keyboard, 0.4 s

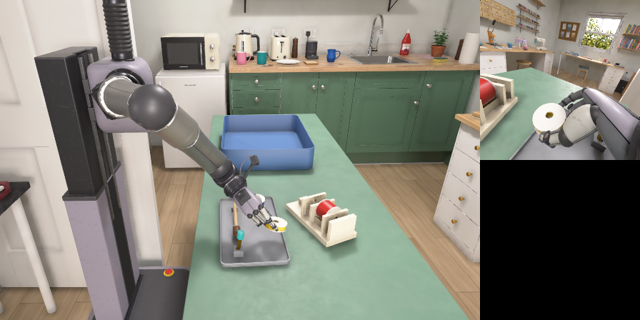R 79 518 721, 64 77 -1, 16 -14 -98, 34, tips 13 7 105, 12 70 105, 5 38 53, -8 36 47. Base. Camera 583, 0 43 90, 100 1 0

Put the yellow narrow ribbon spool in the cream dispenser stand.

> d19 r22 w3 k10 q10 j9 x15
